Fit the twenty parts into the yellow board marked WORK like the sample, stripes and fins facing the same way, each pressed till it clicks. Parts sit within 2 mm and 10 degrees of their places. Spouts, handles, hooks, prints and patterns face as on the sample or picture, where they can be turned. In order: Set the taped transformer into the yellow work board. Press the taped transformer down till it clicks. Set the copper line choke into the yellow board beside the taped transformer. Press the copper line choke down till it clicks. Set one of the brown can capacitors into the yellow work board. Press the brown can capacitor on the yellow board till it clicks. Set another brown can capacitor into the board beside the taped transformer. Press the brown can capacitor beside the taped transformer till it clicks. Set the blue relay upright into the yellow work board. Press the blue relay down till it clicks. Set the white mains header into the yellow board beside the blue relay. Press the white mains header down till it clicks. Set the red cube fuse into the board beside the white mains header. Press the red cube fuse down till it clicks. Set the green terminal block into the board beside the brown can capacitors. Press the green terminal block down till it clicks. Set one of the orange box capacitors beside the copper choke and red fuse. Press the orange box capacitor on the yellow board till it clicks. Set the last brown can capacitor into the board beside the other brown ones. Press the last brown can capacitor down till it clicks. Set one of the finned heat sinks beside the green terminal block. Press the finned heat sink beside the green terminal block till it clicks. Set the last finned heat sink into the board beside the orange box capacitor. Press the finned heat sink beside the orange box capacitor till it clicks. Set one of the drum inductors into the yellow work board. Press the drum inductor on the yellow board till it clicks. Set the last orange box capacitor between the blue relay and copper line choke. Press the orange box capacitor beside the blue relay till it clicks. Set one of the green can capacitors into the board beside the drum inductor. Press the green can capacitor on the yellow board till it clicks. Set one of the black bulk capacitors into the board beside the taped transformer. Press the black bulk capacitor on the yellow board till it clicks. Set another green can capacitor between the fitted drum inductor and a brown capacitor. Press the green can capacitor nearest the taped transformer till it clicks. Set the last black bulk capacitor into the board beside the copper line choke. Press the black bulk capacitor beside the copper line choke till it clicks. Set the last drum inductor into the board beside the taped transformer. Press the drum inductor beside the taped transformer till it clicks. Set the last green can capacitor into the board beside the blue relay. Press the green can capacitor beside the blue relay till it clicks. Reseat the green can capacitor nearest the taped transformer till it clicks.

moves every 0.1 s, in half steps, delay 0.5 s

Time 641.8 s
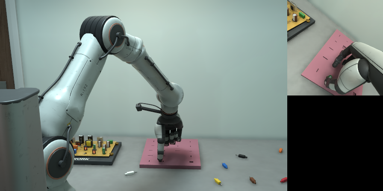C513 R518641575496599484508516598022t530536677i528601677m508557591r486553583l470554577e474516482

Rt501530491i497507501
R495518504t501530491i496509502
Ri496510501
Rt502530490i496512501
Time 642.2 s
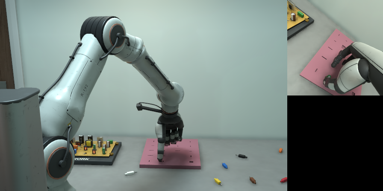C513 R519641575496599484508516598021t534535678i532599678m508557591r486553583l470554577e474516482

Ri498513501
R501518504t505529490i500512501
Ri502510502
Rt505527491i504506502
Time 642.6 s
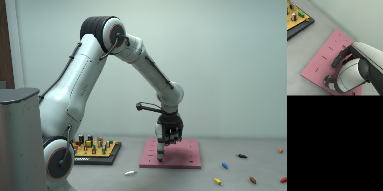C513 R519641575496599484508517598020t532537678i529599677m508557591r486553583l470554577e474516483

Rt505526492i504502502
Rt504525492i503498501
Rt503524492i501496501
Rt502524493i499495501
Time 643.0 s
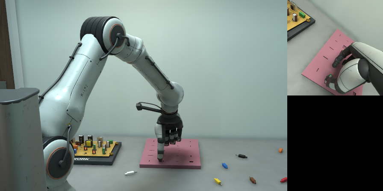C513 R519641574495599484507517598019t531539677i529602676m508557591r486553583l470554577e474516483

Rt501524493i496494501
Rt500525493i496497501
Ri496503502
Rt501524494i497511502
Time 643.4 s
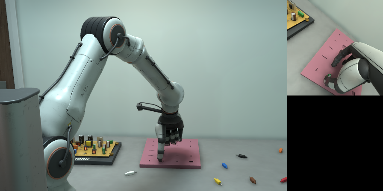C513 R519641575496599484508517598019t534538677i532600677m508557591r486553583l470554577e474516483

Rt502523494i499514502
Rt503522494i501514502
Rt504520495i504513502
Rt504519495i505513502
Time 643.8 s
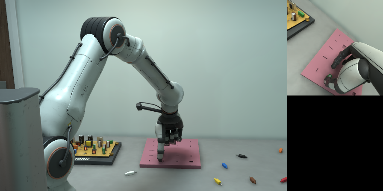C513 R519641575496598483508517598016t532538677i529593677m508557591r486553583l470554577e474516483

Rt503517496i505513502
Rt502515496i504513502
Rt501513497i502513502
Rt499511498i499513502
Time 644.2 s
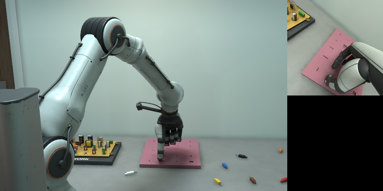C513 R519641574496598482508518598015t532540677i529595676m508557591r486553583l470554577e474517483

Rt498510498i497514502
Rt497508498i496514502
Rt497507498i496513502
Rt498506498
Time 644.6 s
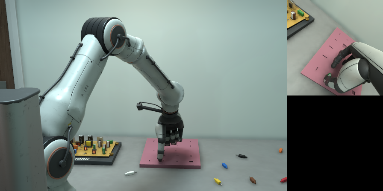C513 R519641574496598482508518598015t535540677i532595676m508557591r486553583l470554577e474517483

Ri500513502
Rt501506499i503513503
Rt503507499i505513502
R498516501t503507499
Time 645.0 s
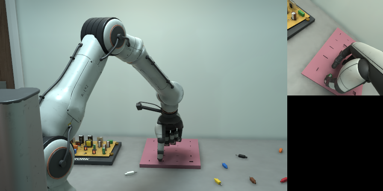C513 R519642575496598481508519598017t531538677i528596675m508557591r486553583l470554577e474517483

R497518503496500501500t502508499i505512502
R494518502t501509499i503511502
Rt500510499i501510502
R493518501t499512498i499509502
Rt498513498i497507502
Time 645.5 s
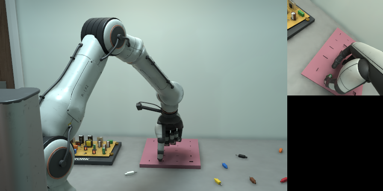C513 R519642575496598482508519598018t533537677i530596675m508557591r486553583l470554577e474517484

Rt498514497i497505502
Rt498515496i496503502
R497518500496500498500t499522496i498501502
Rt500524495i500501502
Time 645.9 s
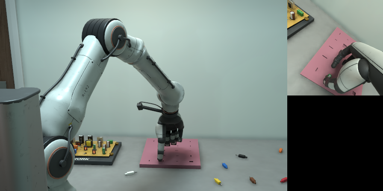C513 R519642575495598481508519598018t534537678i531595674m508557591r486553583l470554577e474517484

Rt501524495i502501502
Rt503527494i504503502
Rt503527494i504505503
R498518501t503526494i504508503
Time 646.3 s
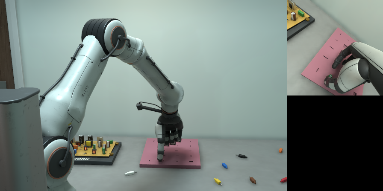C513 R518642575495598481508519598018t530537678i528594674m508557591r486553583l470554577e474517484

Rt503526494i503510503
Rt502526494i501513503
Rt500525494i498513503
Ri497513502
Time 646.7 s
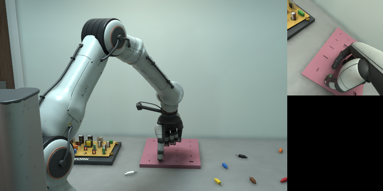C513 R519642575495598481508520598014t532539678i530593674m508557591r486553583l470554577e474517484

Rt499522494i497513502
Rt499521495i496513502
Rt500519495i497512502
Rt501518495i499512502
Rt503516495i502512502
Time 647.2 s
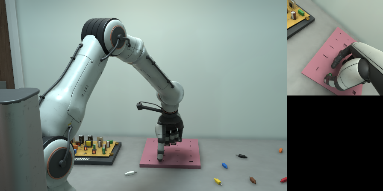C513 R519642574496598480508520598013t533541679i530595675m508557591r486553583l470554577e474517484

Rt503515496i504510503
Rt503516495i504509502
Rt503518495i504507502
Rt502519495i503506502
Rt501522494i501504502
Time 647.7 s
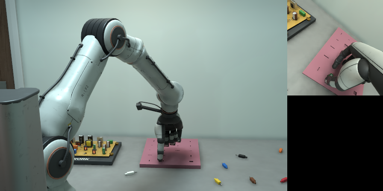C513 R518642574495598480507520598013t531541678i528595673m508557591r486553583l470554577e474517484

Rt500524494i498502502
Rt499526494i497501502
Rt498526494i497500502
Rt498526494i496501502
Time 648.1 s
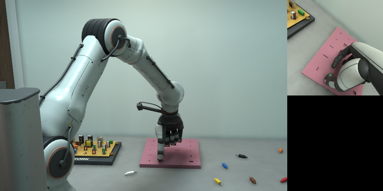C513 R519642575496598480508520598014t534540678i532594673m508557591r486553583l470554577e474517484

Ri498503502
Rt500524494i500507502
Rt501523494i502511503
Rt502522494i504513503
Rt503520495i505513503
